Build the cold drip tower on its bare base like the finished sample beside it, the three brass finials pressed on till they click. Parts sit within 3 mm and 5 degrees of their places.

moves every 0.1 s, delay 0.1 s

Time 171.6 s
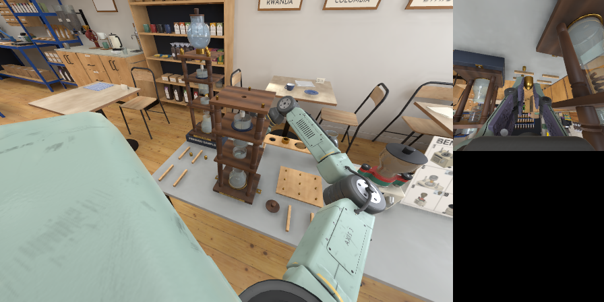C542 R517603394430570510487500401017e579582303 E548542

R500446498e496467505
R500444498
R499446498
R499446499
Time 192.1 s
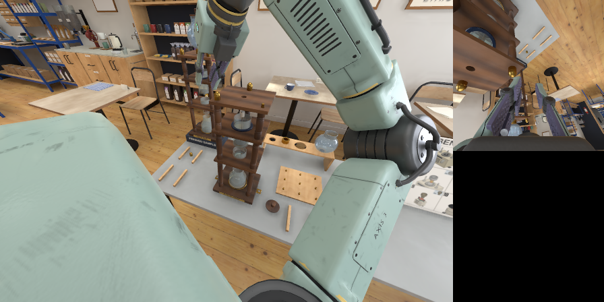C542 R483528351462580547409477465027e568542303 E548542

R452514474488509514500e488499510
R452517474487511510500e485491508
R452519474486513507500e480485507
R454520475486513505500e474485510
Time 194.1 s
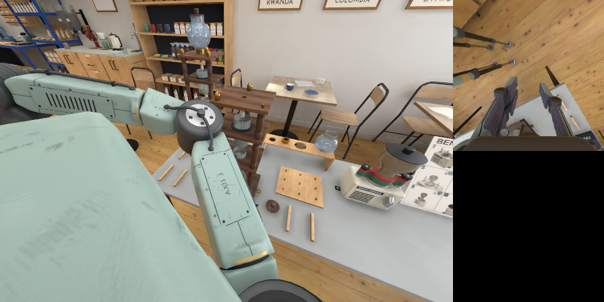C542 R398588316510598485453518586042e480547320 E548542

R496546527495517483500
R505543533498513484500
R514538538501509486500e481518495
R519533541504505487500e485511494
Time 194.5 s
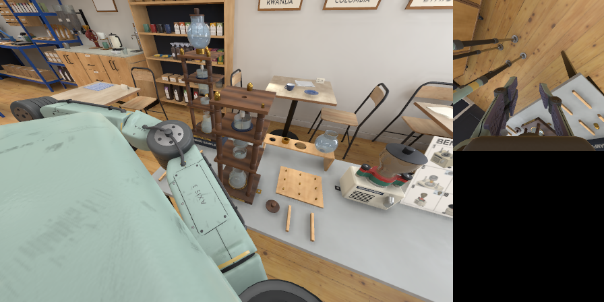C542 R399606329529593476477531592042e468557317 E548542

R523528543506502488500e488509495
R525525543507500489500e491514498
R528523545508498490500e495513500
R529520544508496491500e498510501
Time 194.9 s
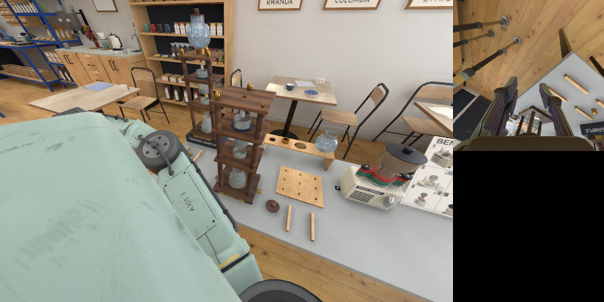C542 R408616344542589482483527595042e464561316 E548542

R530518546509493492500e502509504
R530517546509492493500e506506505
R532516546510490493500
R532515546510488493500
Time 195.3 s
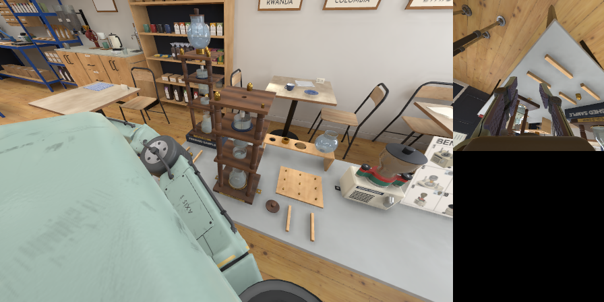C542 R420624362553585496478518596042e464565317 E548542

R531513545510486494500
R530512544510486495500
R519507528507491498500
R507502511503496499500e506495502
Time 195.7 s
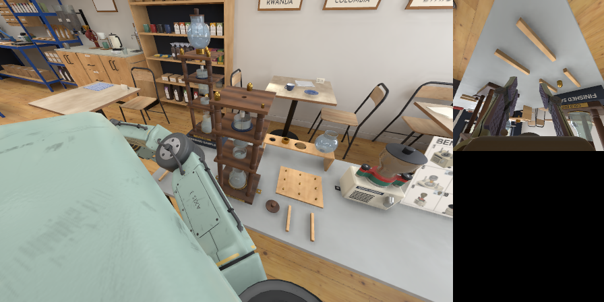C542 R433629381558579518461507592042e473566322 E548542

hold
hold
R512505519504492499500
R524509538507483497500
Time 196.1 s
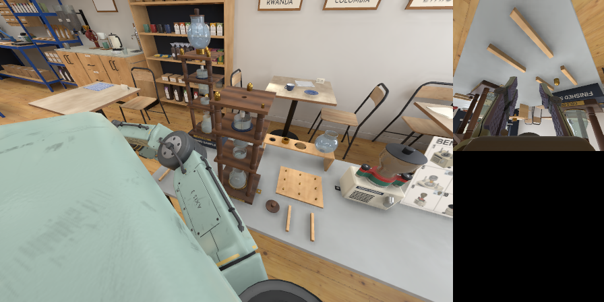C542 R434629383558578523457505590042e474564322 E548542

R532512549509476497500e537488514
R528512547508472497500e543489513
R522511544507468498500e550492513
R514511538504467499500
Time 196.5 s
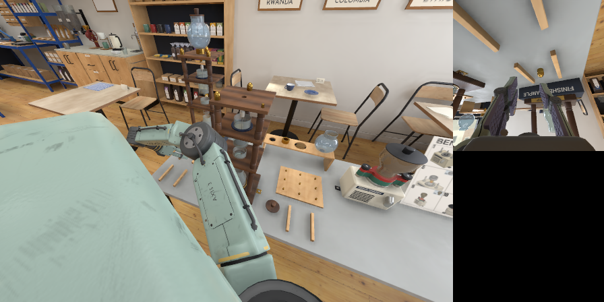C542 R446634402547572551427499568042e490561328 E548542

R508509529501469499500
R503507520500474499500
R499503510500485499500
R500501504500494500500
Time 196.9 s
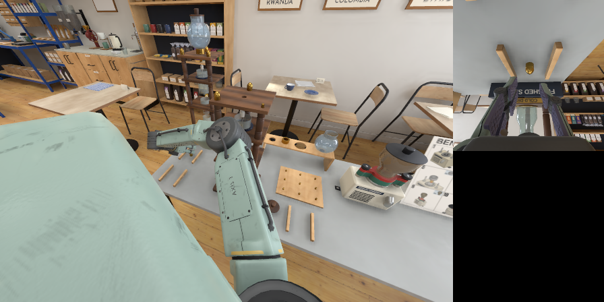C542 R448637411529571565409500540042e502560329 E548542

R499500500
hold
hold
hold
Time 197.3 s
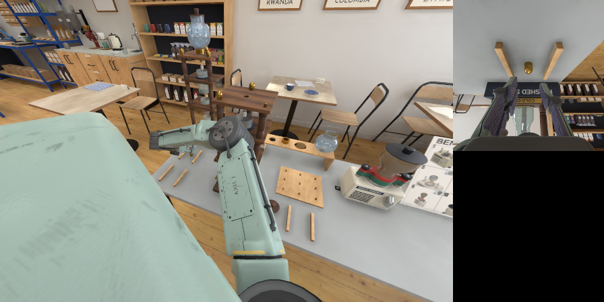C542 R448637412527571565408500538042e503559329 E548542

R501510500500500500490
R501520501e497509501
R501522501
R500516500
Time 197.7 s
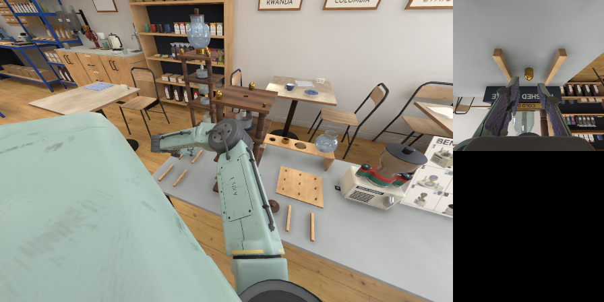C542 R448642412527571565408500538031e503561330 E548542

R500508500
R500503500500500500468
R500501500
R500501500
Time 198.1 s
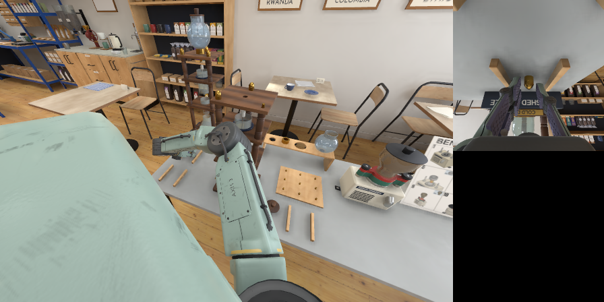C542 R448645412527571565408500538021e502564330 E548542

hold
hold
hold
R497491499500499500500
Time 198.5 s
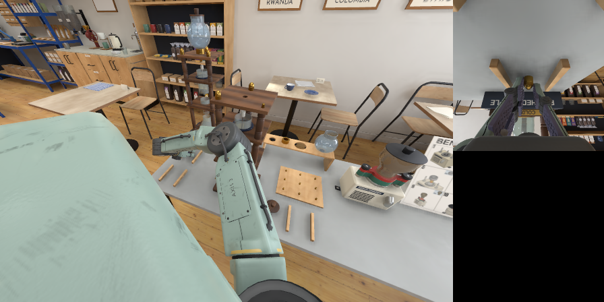C542 R448645412527571565408500538017e502564330 E548542

R491481496500498499500
R477474489500496498500e488485496
R462476482500494497500e479487494
R453476477500492496500e474489493
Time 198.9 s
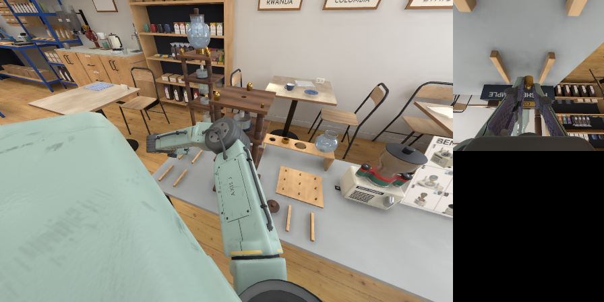C542 R439637408525570567406502533017e498559329 E548542

R454475477500491496500e474488492
R456473476500491496500e479492493
R458473476499491496500e483498495
R459471475499490496500e484494494
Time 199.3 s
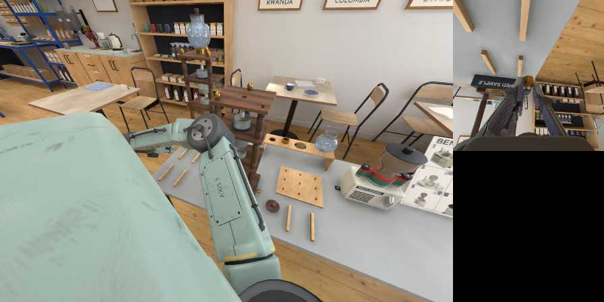C542 R421626398520569569403508521017e489556326 E548542

R461468474499490497500e485486491
R464465472499489497500e487482490
R468464471499489497500e492487493
R471461470499489498500e498491496
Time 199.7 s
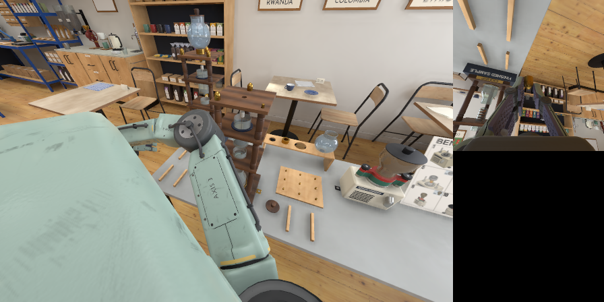C542 R408614388514569571401512508017e485552323 E548542

R476459470498489498500e502498500
R482457470497488498500e507500502
R488455471497489499500e509495501
R494454470498489499500e512493501
